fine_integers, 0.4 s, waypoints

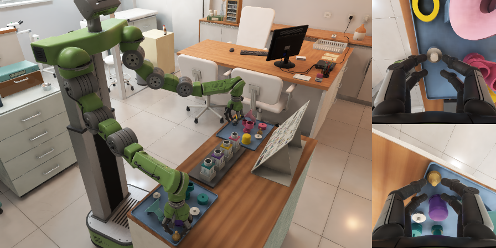R 633 -376 37, 0 0 -100, -97 -25 0, 28, tips 18 -22 147, 18 22 147, -18 22 147, -18 -23 147. L 597 467 44, 0 0 -100, 97 -26 0, 28, tips 19 22 146, 18 -21 146, -18 -21 146, -18 22 146. Base. Camera 954 -949 952, -37 75 -55, 90 43 -1
63310,-37630,3709,24835,-19154,0,2754,1849,-2180,14673,1842,2174,14681,-1842,2231,14674,-1842,-2252,14659,59733,46662,4374,-24935,-19092,-16,2768,1863,2222,14611,1842,-2146,14610,-1842,-2103,14604,-1842,2186,14574,0,0,0

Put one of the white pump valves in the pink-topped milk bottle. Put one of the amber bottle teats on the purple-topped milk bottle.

63226,-37666,3715,24833,-19158,9,1971,1849,-1670,14679,1842,1645,14656,-1842,1714,14650,-1842,-1735,14636,59795,46639,4338,-24938,-19091,-30,2235,1864,1836,14648,1842,-1755,14651,-1842,-1746,14645,-1842,1870,14613,-12,10,1
